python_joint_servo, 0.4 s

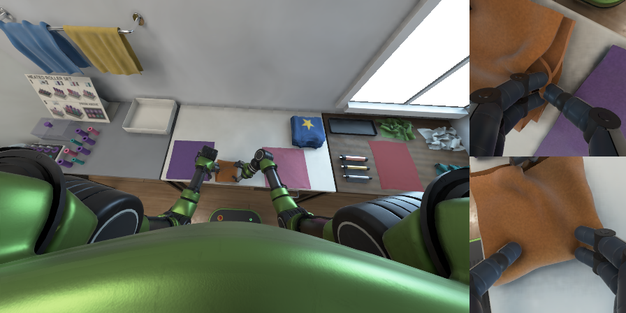R joints -15 -1 78 43 -98 8, 400 14 813, 21 58 -78, 97 -21 11, 54, tips 0 -36 145, 12 35 147, -12 35 146. L joints -13 -7 92 -19 -97 -59, 401 142 811, 9 -30 -95, -29 90 -31, 0, tips 0 3 145, 12 -9 147, -12 -9 147. Torso joints 748. Base. Head 3 66. Camera 92 3 1730, 41 2 -91, 5 -100 0
right.servo_j([-0.259, -0.025, 1.359, 0.754, -1.705, 0.145])
right.gripper.move(0.054)
right.move_thumb(0.000, -0.036, 0.145)
right.move_index(0.012, 0.035, 0.147)
right.move_middle(-0.012, 0.035, 0.146)
left.servo_j([-0.234, -0.124, 1.607, -0.324, -1.686, -1.029])
left.gripper.move(0.000)
left.move_thumb(0.000, 0.003, 0.145)
left.move_index(0.012, -0.009, 0.147)
left.move_middle(-0.012, -0.009, 0.147)
torso.move(0.748)
base.move(0.000, 0.000, 0.000)
head.move(0.049, 1.151)

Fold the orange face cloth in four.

right.servo_j([-0.259, -0.024, 1.357, 0.753, -1.704, 0.144])
right.move_index(0.012, 0.034, 0.147)
left.servo_j([-0.206, -0.169, 1.655, -0.273, -1.678, -0.979])
left.move_thumb(0.000, -0.020, 0.130)
left.move_index(0.012, 0.012, 0.137)
left.move_middle(-0.012, 0.014, 0.136)
